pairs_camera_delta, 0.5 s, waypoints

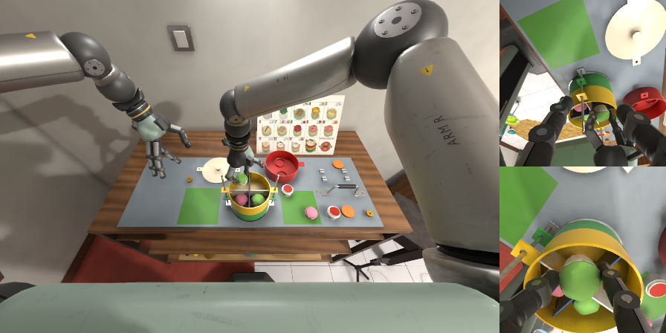R -32 36 645, 1 67 74, 71 -53 47, 37, tips 0 -32 144, 23 93 137, 0 23 157, -23 93 137. L -236 -43 562, 36 65 67, 42 -75 50, 45, tips 0 44 145, 23 -92 137, 0 -18 157, -23 -92 137. Base. Head 0 52. Camera 700, 0 -61 -79

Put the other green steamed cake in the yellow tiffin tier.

R: position x=+0 y=+7 z=+11 grip=-15 thumb thumb_x=+0 thumb_y=+4 thumb_z=-1 index index_x=+0 index_y=+0 index_z=+0 middle middle_x=+0 middle_y=-7 middle_z=-1 | L: position x=+0 y=+0 z=+0 thumb thumb_x=+0 thumb_y=+0 thumb_z=+0 index index_x=+0 index_y=+0 index_z=+0 middle middle_x=+0 middle_y=+0 middle_z=+0 ring ring_x=+0 ring_y=+0 ring_z=+1 | base forward=+0 left=+0 turn_left=+0.0 | head pan=+0.1 tilt=+0.0
